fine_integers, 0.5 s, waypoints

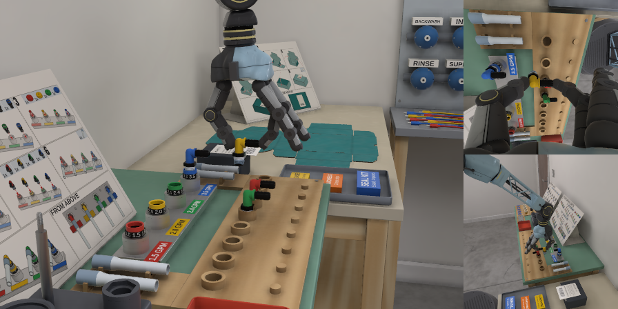R 667 -299 119, -7 3 -100, -92 39 7, 43, tips 0 -34 176, 30 106 171, 0 32 178, -30 100 175. Camera 844 692 375, -14 -95 -28, -99 15 0
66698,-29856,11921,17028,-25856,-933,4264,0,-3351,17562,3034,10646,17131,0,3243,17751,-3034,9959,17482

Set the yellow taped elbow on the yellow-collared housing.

76395,-21861,11843,17313,-25698,-890,2823,0,-2141,17209,3034,10381,17286,0,1515,17297,-3034,9704,17573
